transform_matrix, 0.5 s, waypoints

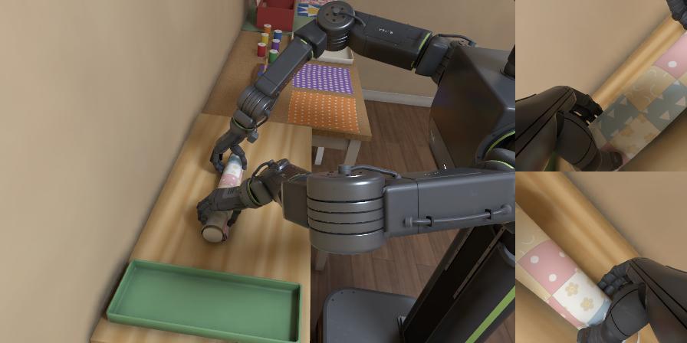R 579 -108 30, -25 -2 -97, 96 7 -25, 54, tips 12 6 105, 18 72 105, 3 72 105, -10 73 102, -23 74 92. L 574 83 30, 21 3 -98, -98 6 -21, 44, tips 12 -11 104, 18 -68 105, 3 -68 105, -10 -67 102, -23 -65 92. Base. Camera 444 664 661, 6 -77 -63, -99 -14 7
right matrix: -0.072 0.965 -0.253 0.579 0.997 0.070 -0.018 -0.108 0.000 -0.254 -0.967 0.030; gripper: 0.054; thumb: 0.012 0.006 0.105; index: 0.018 0.072 0.105; middle: 0.003 0.072 0.105; ring: -0.010 0.073 0.102; little: -0.023 0.074 0.092
left matrix: -0.054 -0.976 0.212 0.574 -0.998 0.061 0.025 0.083 -0.037 -0.210 -0.977 0.030; gripper: 0.044; thumb: 0.012 -0.011 0.104; index: 0.018 -0.068 0.105; middle: 0.003 -0.068 0.105; ring: -0.010 -0.067 0.102; little: -0.023 -0.065 0.092
base: 0.000 0.000 0.000

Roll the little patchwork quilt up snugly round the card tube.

right matrix: -0.076 0.886 -0.458 0.580 0.997 0.081 -0.008 -0.104 0.030 -0.457 -0.889 0.030; gripper: 0.030; thumb: 0.013 0.013 0.104; index: 0.017 0.063 0.104; middle: 0.003 0.063 0.105; ring: -0.010 0.060 0.102; little: -0.023 0.062 0.092
left matrix: -0.049 -0.879 0.475 0.572 -0.998 0.058 0.005 0.079 -0.032 -0.474 -0.880 0.032; gripper: 0.050; thumb: 0.013 -0.007 0.105; index: 0.017 -0.072 0.106; middle: 0.004 -0.071 0.105; ring: -0.010 -0.071 0.102; little: -0.022 -0.071 0.092
